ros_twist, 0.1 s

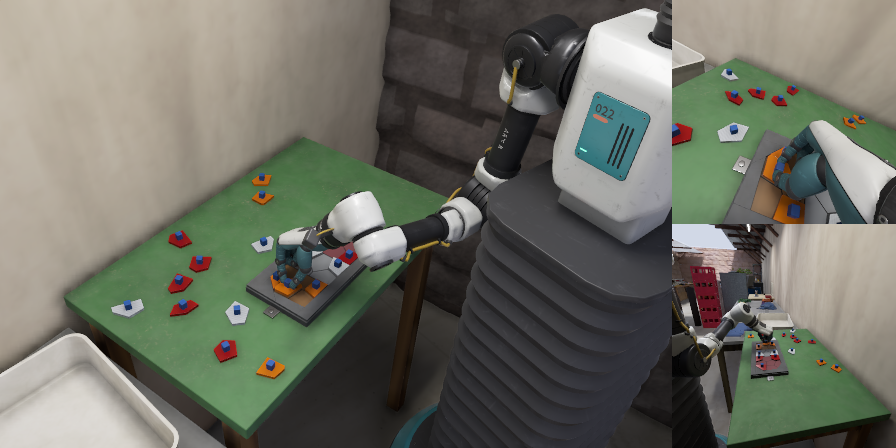R 395 -354 901, 27 4 -96, 24 -97 3, 2, tips 15 34 124, 16 57 126, 7 45 64, -10 42 58, -22 41 52. Base. Camera 825 344 1726, -47 -61 -64, -81 59 3

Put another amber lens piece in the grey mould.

twist: {linear: {x: 0.010, y: -0.006, z: -0.010}, angular: {x: 0.00, y: 0.00, z: 0.00}}
gripper: {position: 0.000}
thumb: {thumb_x: 0.000, thumb_y: 0.000, thumb_z: 0.000}
index: {index_x: 0.000, index_y: 0.000, index_z: 0.000}
middle: {middle_x: 0.000, middle_y: 0.000, middle_z: 0.000}
ring: {ring_x: 0.000, ring_y: 0.000, ring_z: 0.000}
little: {little_x: 0.000, little_y: 0.000, little_z: 0.000}
cmd_vel: {linear: {x: 0.000, y: 0.000}, angular: {z: 0.00}}
